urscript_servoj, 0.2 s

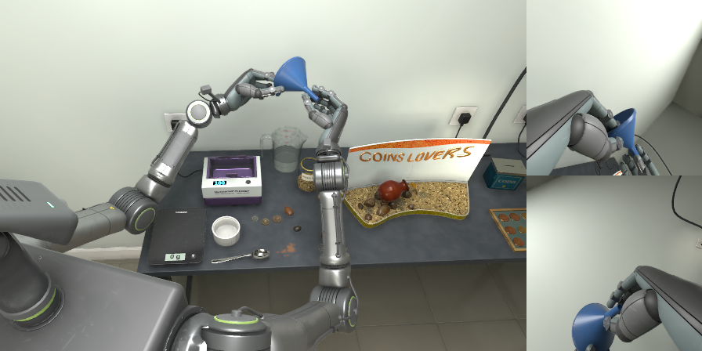R joints 34 26 104 17 -25 102, 801 -265 429, 61 75 25, 72 -66 23, 14, tips 18 37 148, 25 70 150, 4 68 149, -15 63 145, -33 66 130. L joints 59 -6 70 65 -34 32, 820 -168 429, 2 -100 8, -96 -4 -28, 0, tips 18 -45 147, 28 -60 150, 7 -62 149, -11 -48 70, -25 -48 63. Torso joints 681. Camera -82 -354 998, 68 17 -71, 26 -97 1
servoj([0.5966, 0.4492, 1.8166, 0.2945, -0.4359, 1.7730]) # right
rq_move(223) # right
set_thumb([0.018, 0.037, 0.148]) # right
set_index([0.025, 0.070, 0.150]) # right
set_middle([0.004, 0.068, 0.149]) # right
set_ring([-0.015, 0.063, 0.145]) # right
set_little([-0.033, 0.066, 0.130]) # right
servoj([1.0213, -0.1102, 1.2169, 1.1274, -0.5927, 0.5587]) # left
rq_move(255) # left
set_thumb([0.018, -0.045, 0.147]) # left
set_index([0.028, -0.060, 0.150]) # left
set_middle([0.007, -0.062, 0.149]) # left
set_ring([-0.011, -0.048, 0.070]) # left
set_little([-0.025, -0.048, 0.063]) # left
set_torso([0.681])

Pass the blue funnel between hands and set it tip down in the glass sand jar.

servoj([0.5873, 0.4583, 1.8241, 0.2965, -0.4329, 1.7802]) # right
rq_move(181) # right
set_thumb([0.018, 0.028, 0.148]) # right
set_index([0.025, 0.081, 0.150]) # right
set_middle([0.005, 0.082, 0.149]) # right
set_ring([-0.015, 0.074, 0.145]) # right
set_little([-0.033, 0.080, 0.130]) # right
servoj([1.0211, -0.1103, 1.2178, 1.1254, -0.5933, 0.5600]) # left
set_thumb([0.020, -0.060, 0.142]) # left
set_index([0.026, -0.052, 0.147]) # left
set_middle([0.006, -0.056, 0.146]) # left
set_ring([-0.012, -0.049, 0.067]) # left
set_little([-0.025, -0.049, 0.061]) # left
